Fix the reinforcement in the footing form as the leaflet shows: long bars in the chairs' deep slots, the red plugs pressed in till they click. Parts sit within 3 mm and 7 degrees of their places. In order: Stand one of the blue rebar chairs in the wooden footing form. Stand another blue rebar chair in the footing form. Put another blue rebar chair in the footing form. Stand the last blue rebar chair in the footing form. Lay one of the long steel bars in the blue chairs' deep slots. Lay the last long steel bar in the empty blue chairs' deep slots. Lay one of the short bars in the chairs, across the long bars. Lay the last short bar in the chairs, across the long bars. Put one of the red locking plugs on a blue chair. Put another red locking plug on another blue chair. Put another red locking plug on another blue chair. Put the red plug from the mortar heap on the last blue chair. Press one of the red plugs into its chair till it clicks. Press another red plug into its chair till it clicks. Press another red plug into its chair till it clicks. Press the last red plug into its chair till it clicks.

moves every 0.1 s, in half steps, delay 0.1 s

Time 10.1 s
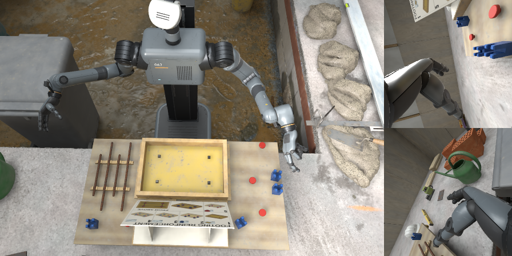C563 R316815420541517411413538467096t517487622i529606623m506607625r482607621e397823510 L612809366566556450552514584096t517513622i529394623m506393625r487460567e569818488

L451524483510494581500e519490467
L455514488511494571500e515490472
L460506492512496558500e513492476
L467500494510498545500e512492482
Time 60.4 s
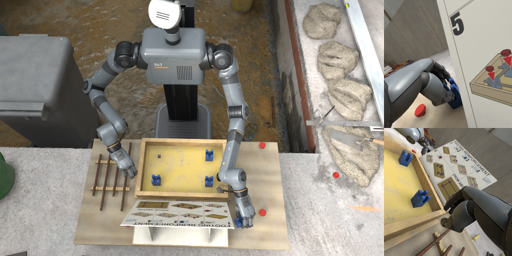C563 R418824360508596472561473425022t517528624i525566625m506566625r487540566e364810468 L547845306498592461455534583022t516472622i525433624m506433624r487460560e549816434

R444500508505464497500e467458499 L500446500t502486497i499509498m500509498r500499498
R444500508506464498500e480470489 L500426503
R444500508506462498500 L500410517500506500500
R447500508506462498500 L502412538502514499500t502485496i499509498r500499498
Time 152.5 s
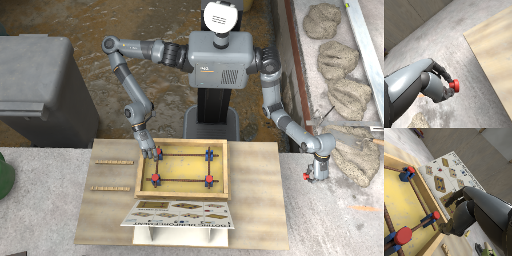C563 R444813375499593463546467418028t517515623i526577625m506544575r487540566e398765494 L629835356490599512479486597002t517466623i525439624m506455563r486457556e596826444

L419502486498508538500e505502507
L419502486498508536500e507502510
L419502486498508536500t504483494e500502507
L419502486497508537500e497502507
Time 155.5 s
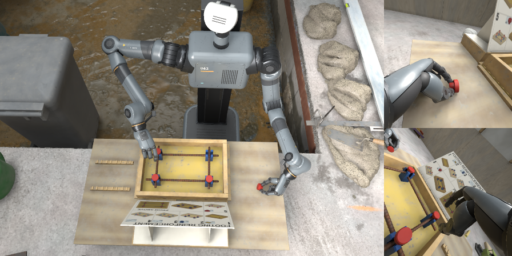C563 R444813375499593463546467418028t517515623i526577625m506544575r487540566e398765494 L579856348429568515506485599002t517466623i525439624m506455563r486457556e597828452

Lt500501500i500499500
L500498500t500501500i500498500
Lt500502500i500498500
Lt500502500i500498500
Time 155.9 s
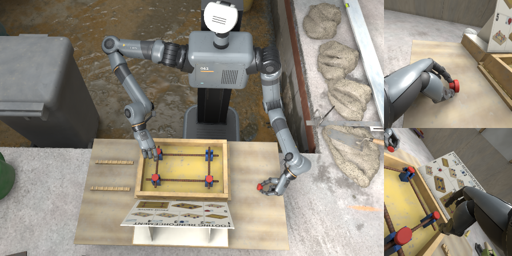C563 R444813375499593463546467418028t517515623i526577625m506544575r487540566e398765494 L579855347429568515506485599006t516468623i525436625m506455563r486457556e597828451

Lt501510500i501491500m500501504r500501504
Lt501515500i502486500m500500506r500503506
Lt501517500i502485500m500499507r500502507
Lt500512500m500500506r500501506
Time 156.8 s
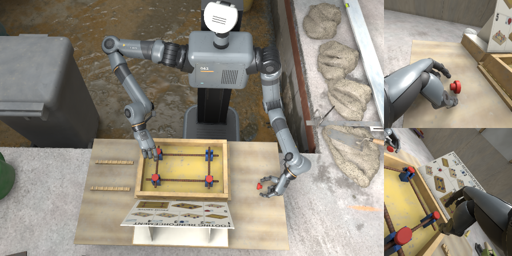C563 R444813375499593463546467418028t517515623i526577625m506544575r487540566e398765494 L579855347429568515506485599034t517488623i527419625m506456574r487460566e597828451

L500472500
L500450500
L500428500
L500408500
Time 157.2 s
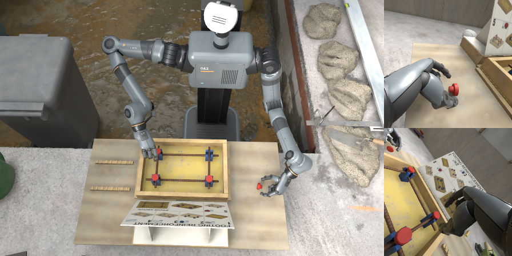C563 R444813375499593463546467418028t517515623i526577625m506544575r487540566e398765494 L579849347429568515506485599034t517489623i527419625m506456575r487460566e598828451

L498400501500500497500t500497500i500503500
L498410501497500485500
L496432501493502476500t500490499i499509499m500500498r500500498
L491460501491502467500t500498500i500502500m500500499r500500501
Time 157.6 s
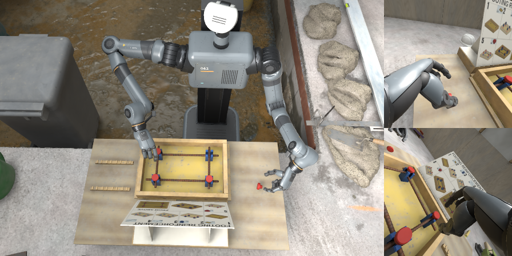C563 R444813375499593463546467418028t517515623i526577625m506544575r487540566e398765494 L579830348432572514505485599032t517487623i526421625m506456575r487460566e601826447

L491486501492502464500i500499500m500500501r500500501
L494496502492502464500m500500501
L494498502490502465500t500502500
L491498501490504465500
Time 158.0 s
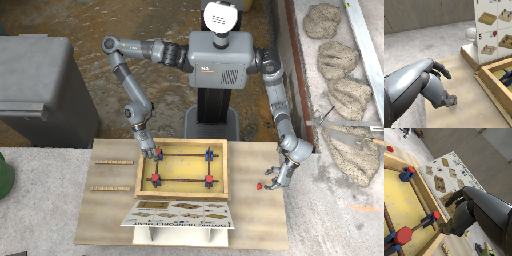C563 R443813375499593463546467418028t517515623i526577625m506544575r487540566e398765494 L578825348453588510503491600028t517484623i526423625m506456575r487460567e605824446

L491500501492504464500
L491498501491502463500
L491498501489502464500
L491498501490502465500
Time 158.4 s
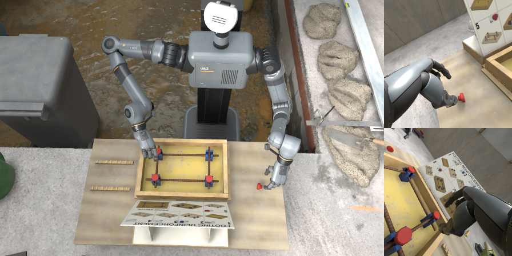C563 R444813375499593463546467418028t517515623i526577625m506544575r487540566e398765494 L578825348479598504504497600030t517485623i526422625m506456575r487460567e608822446

L492500503492502464500
L492500503492502464500
L491502501490502465500
L490502502490502465500
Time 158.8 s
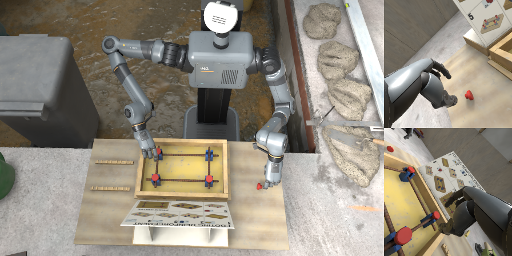C563 R444813375499593463546467418028t517515623i526577625m506544575r487540566e398765494 L577825348506600497505503600030t517485623i526422625m506456575r487460567e611820444

L492504503491502463500
L491512501491502463500
L493524500493502466500
L494546502494502475500
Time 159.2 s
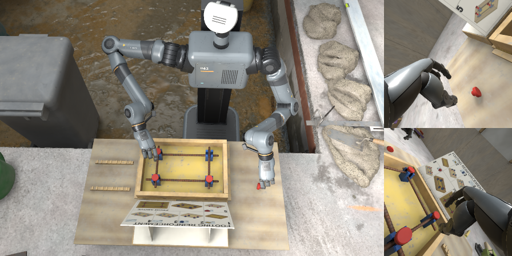C563 R444813375499593463546467418028t517515623i526577625m506544575r487540566e398765494 L576826348533594490508508599030t517485623i526422625m506456575r487460567e613818442

L497564502497500485500
L498560501498500494500
L500540500
L500520500
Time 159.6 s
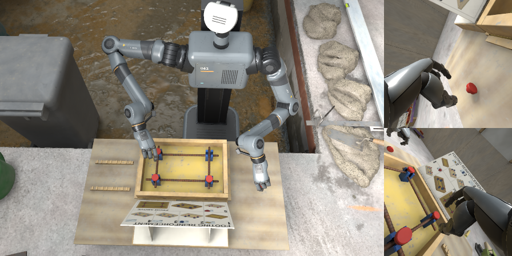C563 R444813375499593463546467418028t517515623i526577625m506544575r487540566e398765494 L575837348545588487510510599030t517485623i526422625m506456575r487460567e613819444

L500508500
hold
hold
hold
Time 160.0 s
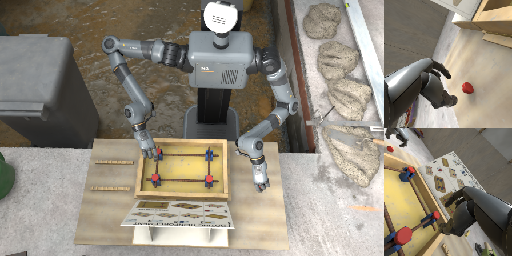C563 R443813375499593463546467418028t517515623i526577625m506544575r487540566e398765494 L575840348545588487510510599030t517485623i526422625m506456575r487460567e613820445

L497506502498498497500
L492516503498498494500
L491530504499496491500
L490538502498496490500
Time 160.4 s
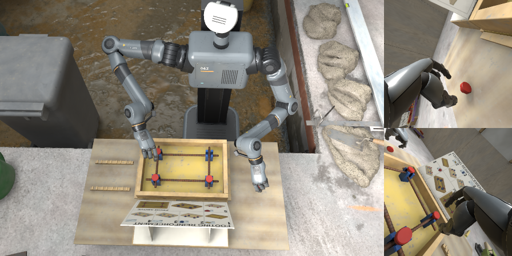C563 R444813375499593463546467418028t517515623i526577625m506544575r487540566e398765494 L575842348548587487509510599030t517485623i526422625m506456575r487460567e613820445

L494544502
L498542501t500497500i500502500
L501534502t500491500i499508500
L500526500t500488500i499511500
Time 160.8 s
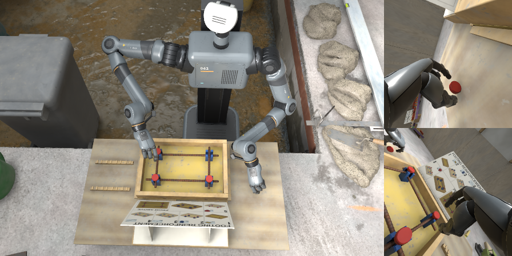C563 R444813375499593463546467418028t517515623i526577625m506544575r487540566e398765494 L574851349551585486508511599028t517484623i526423625m506456575r487460567e611821446

L500516500t500489500i499511500
Lt500499500i500501500
Lt501494498i499507498m500500498r500500498
Lt502487497i499514496m500500497r500500497
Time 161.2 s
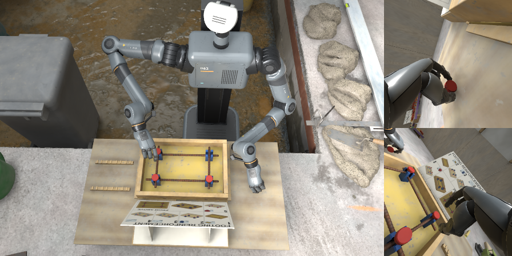C563 R443813375499593463546467418028t517515623i526577625m506544575r487540566e398765494 L573853349551585486508511599017t516477624i526430625m506456575r487460567e610822447

Lt503483496i499517495
Lm500500497r500500497
Lt503482495i498519494m500500497r500500497
Lm500500497
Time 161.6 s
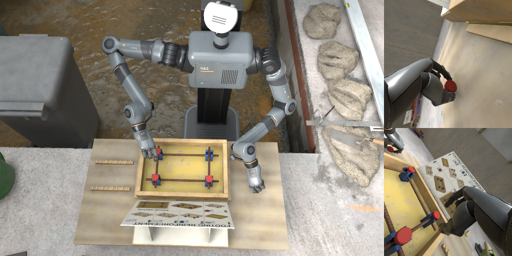C563 R443813375499593463546467418028t517515623i526577625m506544575r487540566e398765494 L573854349551585486508511599014t516475623i525431624m506456571r487459563e610822447

Lm500500497r500500497
L500496500
L500486500m500500497r500500497
L500472500
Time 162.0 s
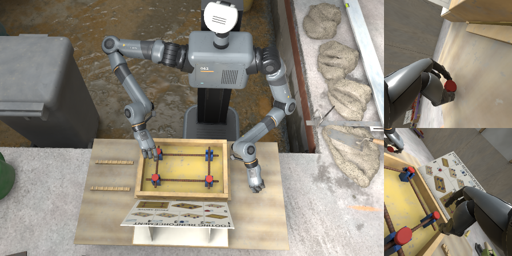C563 R444813375499593463546467418028t517515623i526577625m506544575r487540566e398765494 L574853349551585487508511599014t515474623i525432624m506456568r487459560e610822447

L500450500t505482495m500500497r500499498
L500430500
L495410503500500503500e500490476
L489404508501500509500m500499498r500499499e495492472
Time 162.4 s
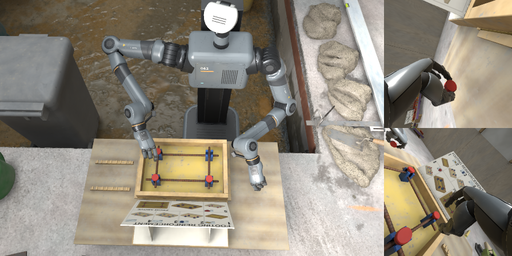C563 R444813375499593463546467418028t517515623i526577625m506544575r487540566e398765494 L573841349551585486508511599014t515475623i525432624m506456565r487459558e611821445

L475426517507498520500e485500482
L460458526509500530500
L455482530510500535500
L456494531510500535500
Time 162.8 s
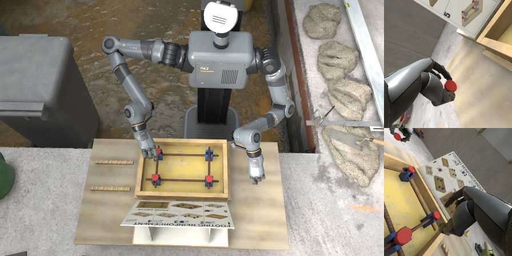C563 R443813375499593463546467418028t517515623i526577625m506544575r487540566e398764494 L566828353535593490506508599015t516475623i525432624m506455563r487458557e608821442

L456498531510500535500
L456500531511500536500
L456498531511498536500
L456498531510500535500
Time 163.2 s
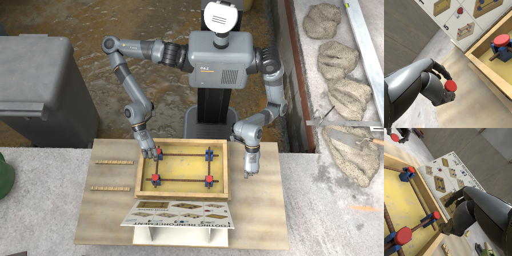C563 R444813375499593463546467418028t517515623i526577625m506544575r487540566e398765494 L556828360509600498505502600015t516475623i525432624m506455563r487458557e601825446

L456500531508500536500
L456500531509500537500
L456500531511500536500
L455502530510500535500e477512533
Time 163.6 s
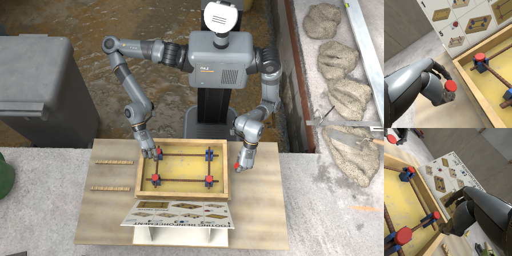C563 R444813375499593463546467418028t517515623i526577625m506544575r487540566e398765494 L545827367482598505505496600015t516475623i525432624m506455563r487458557e595829453

L453502531508500536500e499506533
L456502531509500537500e504504534
L456502531511500536500e490504541
L456502531510500535500e494502541
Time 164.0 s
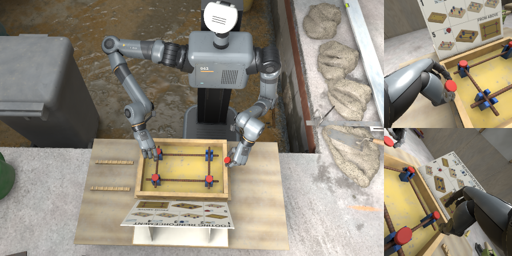C563 R444813375499593463546467418028t517515623i526577625m506544575r487540566e398765494 L534828374456589511507491599015t516475623i525432624m506455563r487458557e592830460

L453502531509500537500e506500540
L454504532509500537500e503502542
L456504531509500537500e509498540
L456502531510500535500e508496539
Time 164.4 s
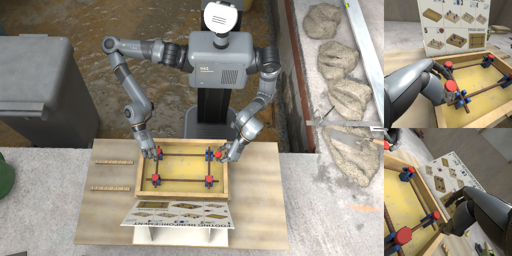C563 R444813375499593463546467418028t517515623i526577625m506544575r487540566e398765494 L523828381434573517510486599015t516475623i525432624m506455563r487458557e592831469

L461504528509500530500e495496538
L466506521507500527500t505482495r500499499
L474508516504500519500
L485508510504500512500
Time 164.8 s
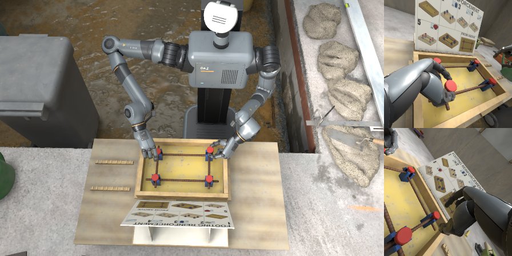C563 R443813375499593463546467418028t517515623i526577625m506544575r487540566e398765494 L514828387420556521513483598015t516475623i525431624m506455563r486457557e591830477

L493508505
L498506501
hold
hold
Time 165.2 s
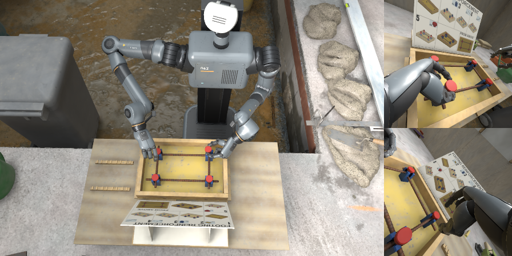C563 R443813375499593463546467418028t517515623i526577625m506544575r487540566e398765494 L513830388418553522514482597015t516475623i525431624m506455563r486457556e590830480

hold
L504510499
L508522497
L509528496
L508526497
